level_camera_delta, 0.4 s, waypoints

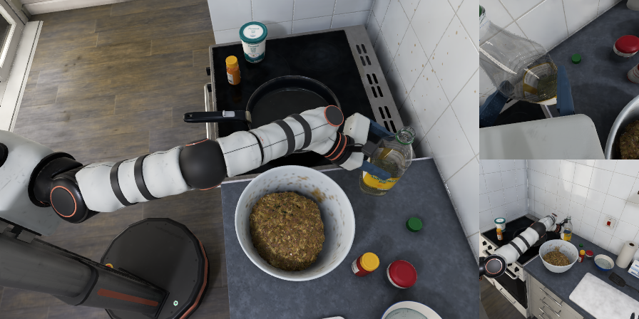R 270 708 320, 84 47 -28, -32 -1 -95, 96. Camera 860, -8 88 46, 100 9 0

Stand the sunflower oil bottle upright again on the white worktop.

R451462514500500500500
